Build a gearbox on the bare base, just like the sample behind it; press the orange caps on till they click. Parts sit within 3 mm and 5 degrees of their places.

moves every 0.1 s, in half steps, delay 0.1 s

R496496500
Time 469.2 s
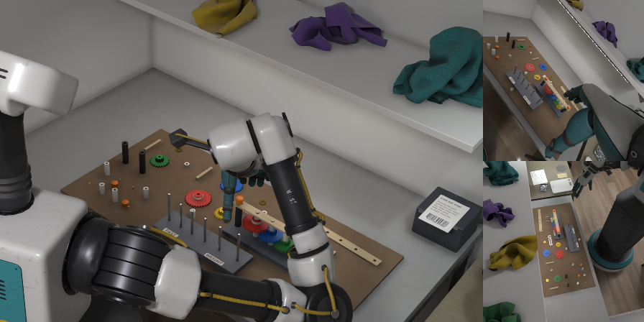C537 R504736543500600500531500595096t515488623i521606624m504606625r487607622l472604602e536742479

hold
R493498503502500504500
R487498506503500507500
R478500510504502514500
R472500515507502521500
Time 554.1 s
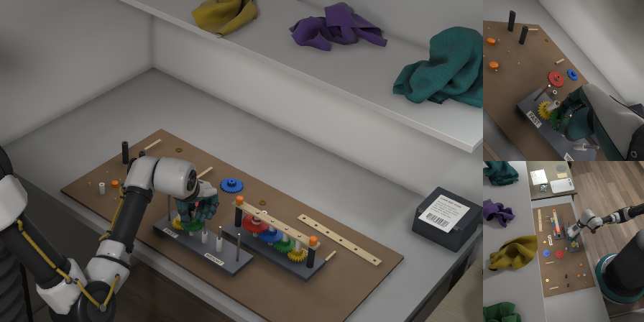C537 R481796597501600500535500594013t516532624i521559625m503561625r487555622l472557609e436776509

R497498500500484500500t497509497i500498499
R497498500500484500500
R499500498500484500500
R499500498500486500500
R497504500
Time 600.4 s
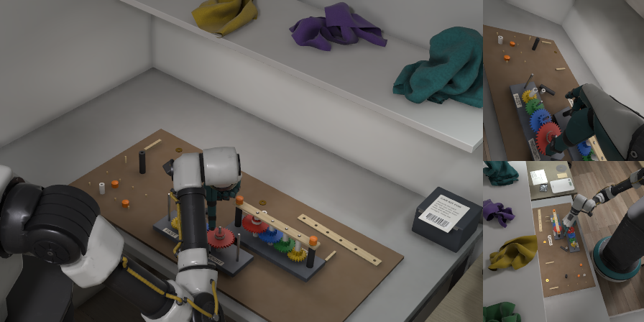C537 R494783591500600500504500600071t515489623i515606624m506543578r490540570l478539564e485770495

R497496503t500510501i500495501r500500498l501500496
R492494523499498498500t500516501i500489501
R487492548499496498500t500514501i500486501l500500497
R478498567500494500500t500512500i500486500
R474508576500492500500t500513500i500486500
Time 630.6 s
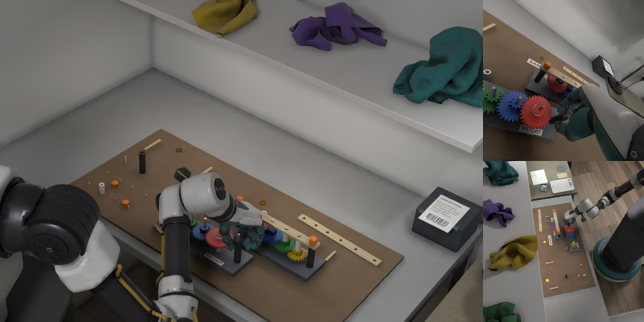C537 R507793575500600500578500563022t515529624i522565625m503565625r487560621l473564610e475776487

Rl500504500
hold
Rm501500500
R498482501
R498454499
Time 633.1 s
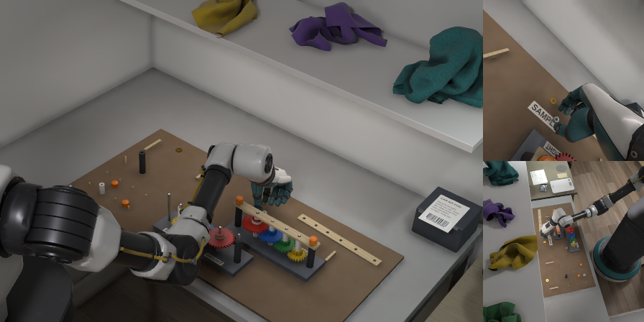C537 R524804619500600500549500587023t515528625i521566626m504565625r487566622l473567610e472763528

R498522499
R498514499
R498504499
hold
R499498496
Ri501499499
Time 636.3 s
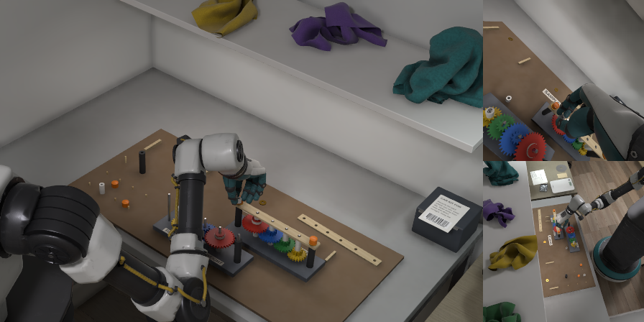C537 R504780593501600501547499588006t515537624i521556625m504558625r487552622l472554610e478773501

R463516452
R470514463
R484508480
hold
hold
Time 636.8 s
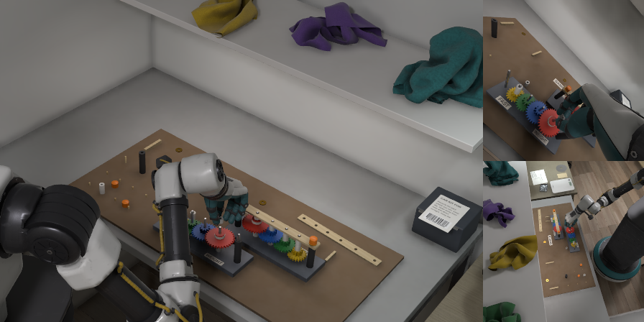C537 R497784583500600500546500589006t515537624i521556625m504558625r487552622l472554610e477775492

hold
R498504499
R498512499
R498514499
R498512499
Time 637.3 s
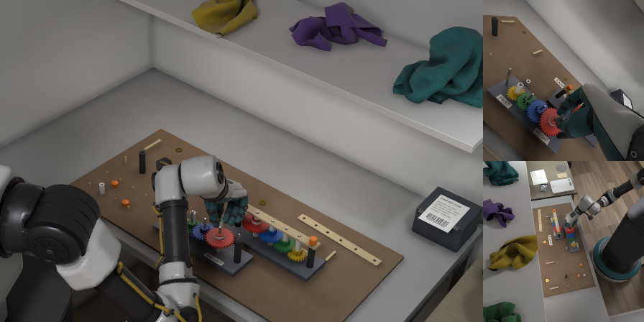C537 R497786583500600500546500589006t515537624i521556625m504558625r487552622l472554610e476776492

R498512499
R498512499
R498514499t500503500m500497499
R498516499
R498510499
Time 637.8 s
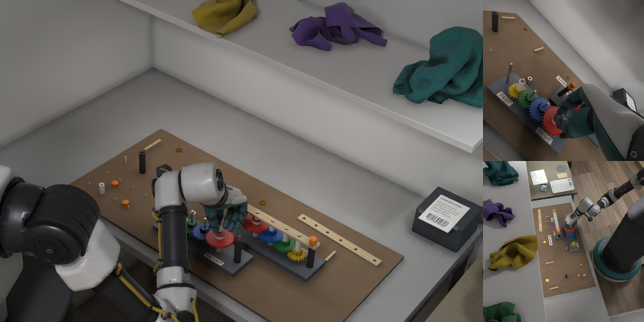C537 R497790583500600500546500589006t515536624i521556625m504558625r487552622l472554610e475777490

hold
hold
hold
Rt500502500i500499500m500499500
Rt500499500i500499500m500499500
Rt500498500i500502500m500502500r500502500l500502500
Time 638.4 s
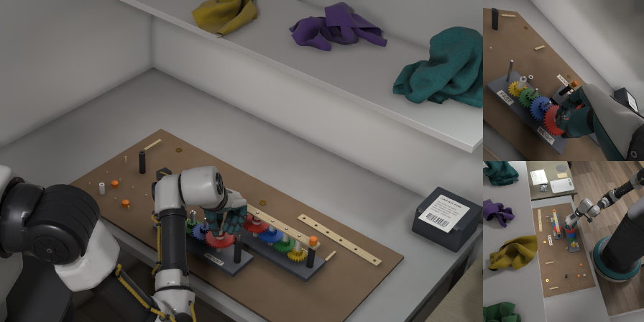C537 R497791583500600500546500589006t515536625i521556626m504558626r487552622l472554610e474777490

Rt500496500i500504500m500504500r500505500l500505500
Rt500492500i500509500m500508500r500512500l500511500
Rt500494500m500505500r500512500
Rr500508500l501507500
Ri500501500l500504500
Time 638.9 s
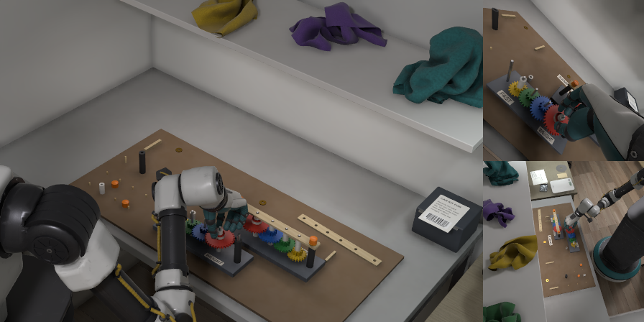C537 R497791583500600500546500589022t515529625i521565626m504565626r487565622l473565610e474777490

hold
hold
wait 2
R497484503500496500500
R494464508500490500500
R490456515502482499500
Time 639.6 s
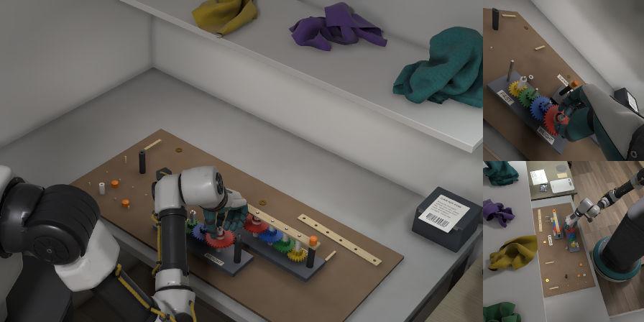C537 R497789584500600500544500590022t515528625i521565626m504565626r487565622l472568610e476776491

R486464523500474500500
R483476526500468500500
R483484528500466500500
R482492530500464500500
R482496530500464500500
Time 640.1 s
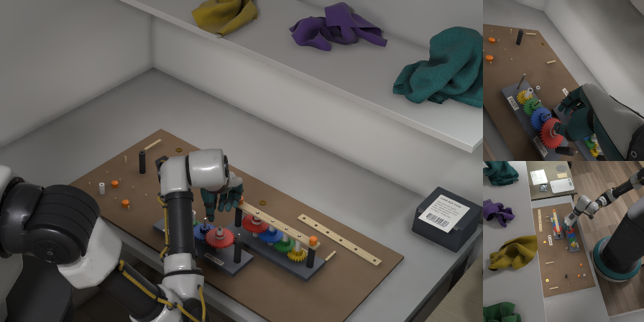C537 R493783590500600500519500598022t515528625i521565626m504565626r487565622l472568610e479773499

R481500528502464501500
R483502528502466501500
R483506528500466500500
R481508528500464500500
R481510528500464500500
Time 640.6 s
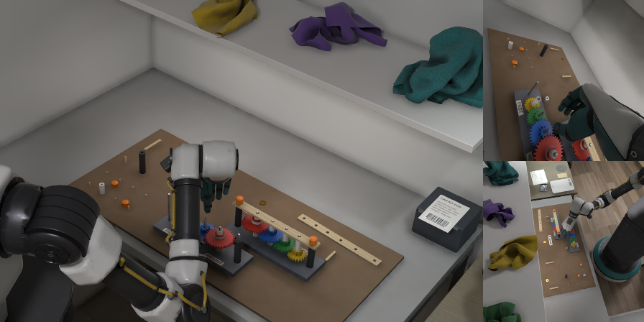C537 R489784598500600500486500599022t515528625i521565626m504565626r487565622l472568610e477772507

R483512528500466500500
R481516528502466499500
R481518528502466499500
R483520528500466500500
R485522525500468500500
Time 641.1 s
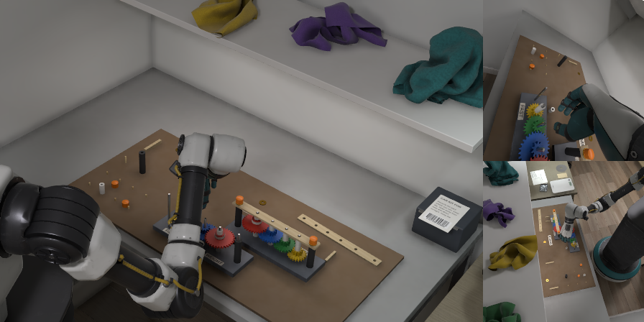C537 R485789607500600500455500589022t515528625i521565626m504565626r487565622l472568610e474769517

R484524523500470500500
R487522520500474500500
R488520516502478499500
R491520513502482499500
R494514508500488500500
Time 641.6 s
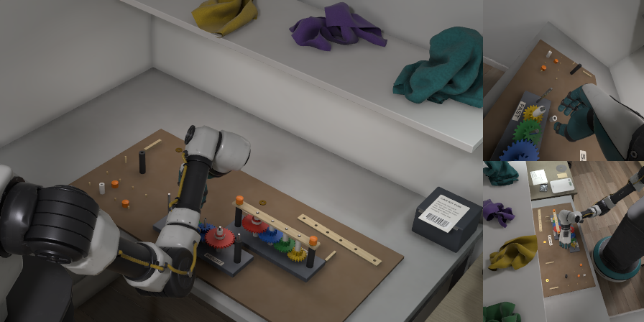C537 R482796612500600500435500576022t515528625i521565626m504565626r487565622l472568610e470767526

R495504504
hold
hold
hold
hold
R499512498
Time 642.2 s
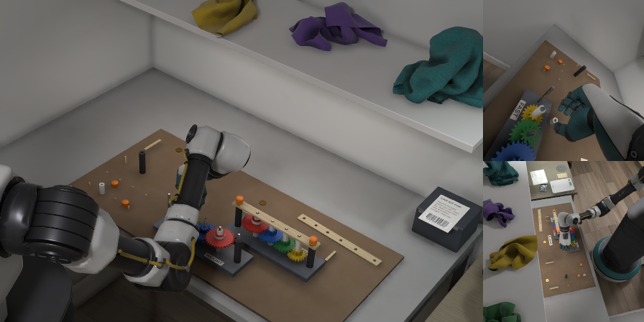C537 R481798613500600500432500573022t515528625i521565626m504565626r487565622l472568610e469766527

R499526498
R499532498
R499528498
R498522499
R498514499
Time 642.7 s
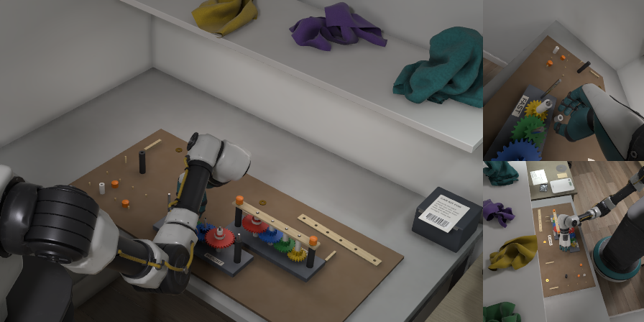C537 R482805613500600500432500573022t515528625i521565626m504565626r487565622l472568610e468767526

hold
R498500499
hold
hold
Rt500507500i500494500m500494500r500495500l500494499
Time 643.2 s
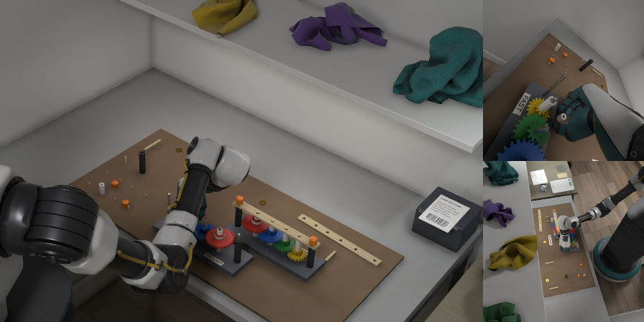C537 R482807613500600500432500573022t515528625i521565626m504565626r487565622l472568610e468768526

hold
Rt500507500i500494500m500494500r500495500l500494500
Rt500503499i500498499m500499499r500495500l500496500
Rt500506498i500497499m500498499
Rt500503499r500495500l500497500
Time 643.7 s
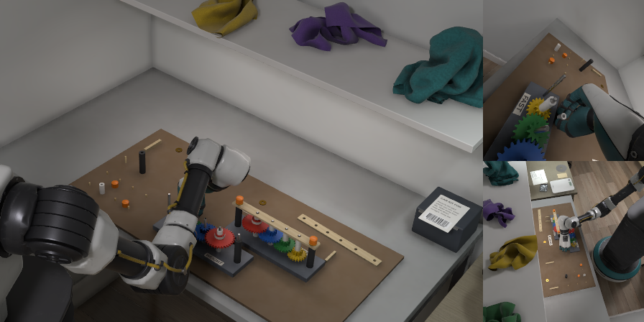C537 R482807613500600500432500573007t515537624i521558625m504559625r487558622l472559609e468768526

Rt500504499i499497500r500495500l500495500
hold
hold
Ri500498499m501498500
hold
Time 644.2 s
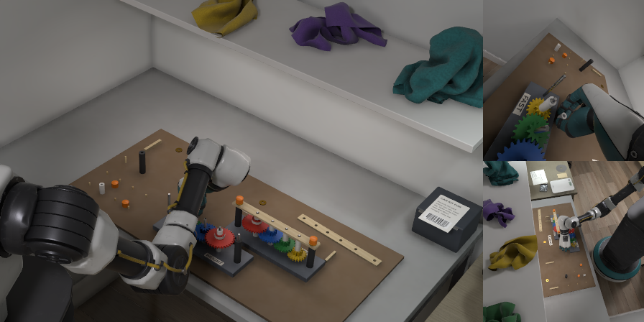C537 R482807613500600500432500573006t515537624i521557626m504558625r487553622l472554609e468768526

R498494499
R498482499
R499468496500502500500
R500456492500508500500
R501450483500516500500
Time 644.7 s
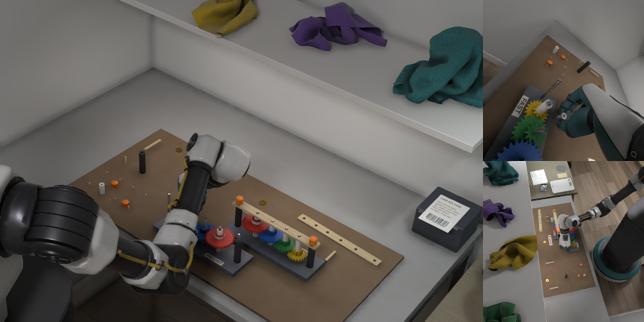C537 R482802613500600500434500575006t515537624i521557625m504558626r487553622l472554609e469768525

R505448476500524500500
R508450471500530500500
R509454468500532500500
R509456466500536500500
R508460464500536500500
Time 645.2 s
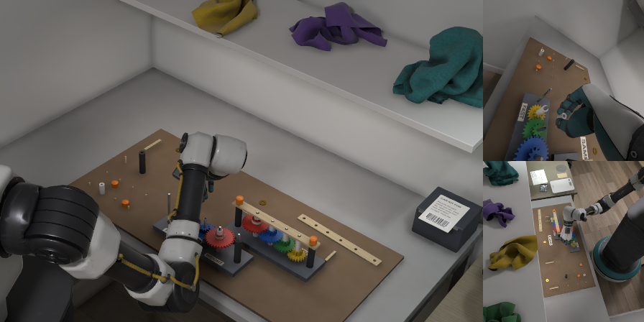C537 R484790605500600500457500590006t515537624i521557625m504558626r487553622l472554609e474771515

R506464465500536500500
R506468465500536500500
R508474464500536500500
R509480466500536500500
R507484469500534500500
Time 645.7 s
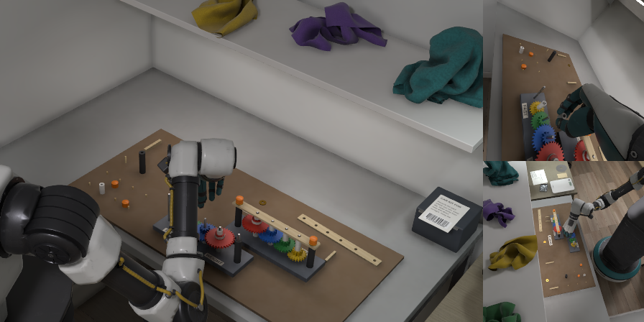C537 R487783596500600501489499599006t515537624i521557625m504558626r487553622l472554609e477773504

R506490471498530501500
R505498474498526499500
R502502479499520498500
R501504483500516500500
R502502491t501503499
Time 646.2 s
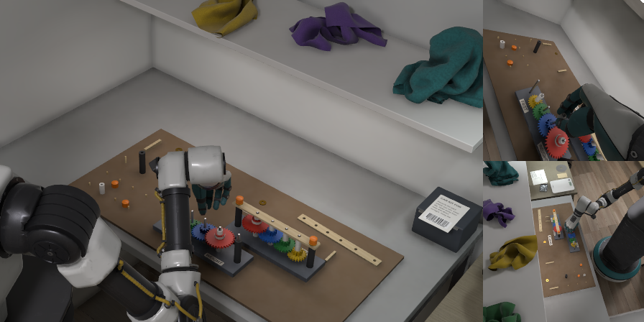C537 R488783590500600500511500599006t515537624i521557625m504558626r487553622l472554609e477774498

hold
hold
hold
R498506499
R499514496
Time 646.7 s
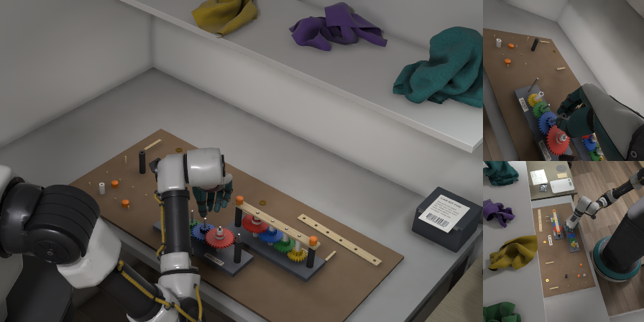C537 R489784590500600500512500599006t515537624i521557625m504558626r487553622l472554609e477775497

R499514496
R499512498
R498516499
R498518499
R498518499
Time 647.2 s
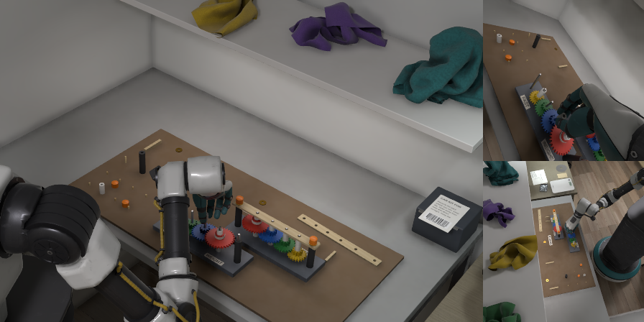C537 R489789590500600500512500599006t515537624i521557625m504558626r487553622l472554609e475776495

R496516499
R496514499
R498510499
hold
R498498499
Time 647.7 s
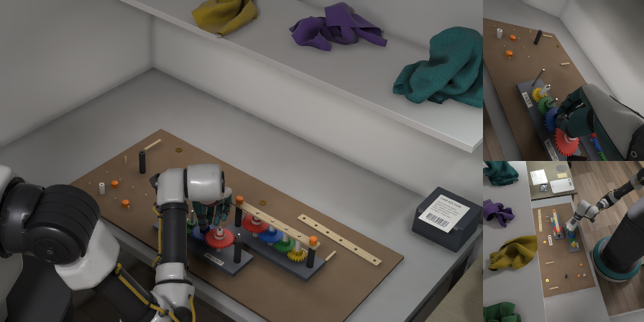C537 R489793590500600500512500599006t515537624i521557625m504558626r487553622l472554609e473777494

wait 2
Rt500502500i500499500
Rt501500500i500500501m500499500
Rt500498500i500502500m500502500r500502500l500502500
Rt500496500i500504500m500505500r500505500l500505500
Rt500493500i500507500m500507500r500508499l500510500
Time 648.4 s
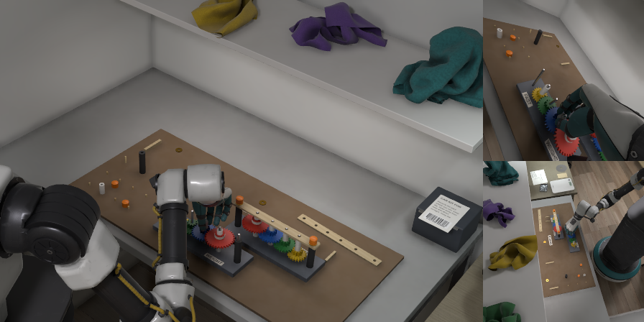C537 R489793589500600500512500599009t515536624i521558626m504559626r487554622l472555609e473777494

Rt500494500i500506500m500506500r500509500
Rm500503500r500508500l500508500
hold
Rm500499500
hold
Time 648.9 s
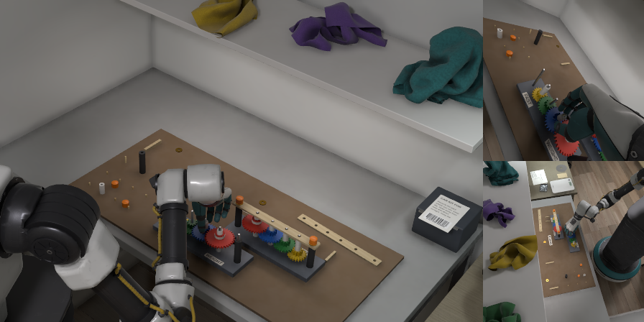C537 R489793589500600500512500599021t515529624i521565626m504565626r487565621l472568609e473777494

Rl501500500
hold
R496482501
R492458502499498498500
R479444513499490498500
R458448527500478500500
R441464540500470500500
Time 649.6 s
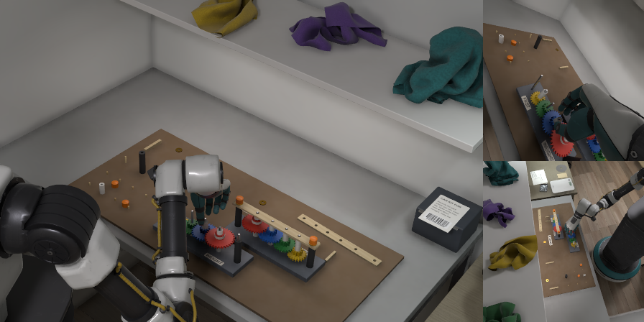C537 R486785591500600500507500600021t515529624i521565626m504565626r487565621l473567609e472776502

R434478544500466500500
R432486545500464500500
R432494545500464500500
R432498545500464500500
R432502545500464500500
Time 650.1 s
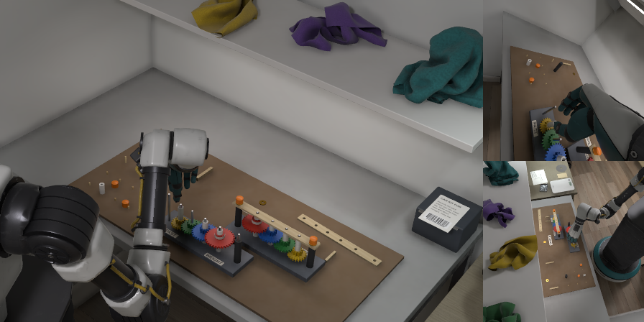C537 R469781604500600500475500597021t515529624i521565626m504565626r487565621l473567609e455776520

R432506545500466500500
R432508545501466502500
R434510544501464502500
R432512545502464499500
R432516545502464499500
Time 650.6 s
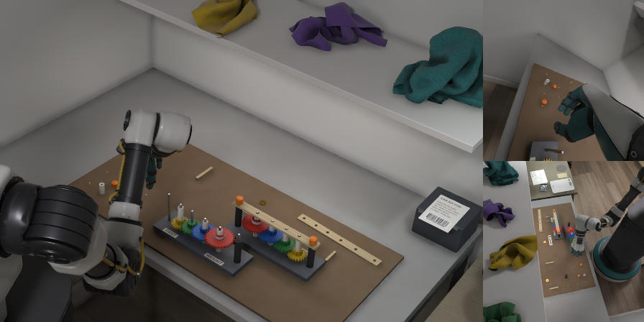C537 R451784616500600499445500583021t515529624i521565626m504565626r487565621l473567609e442771533

R431520543500466500500
R433522542500466500500
R437522541502468499500
R444524537502470499500
R451524531500474500500
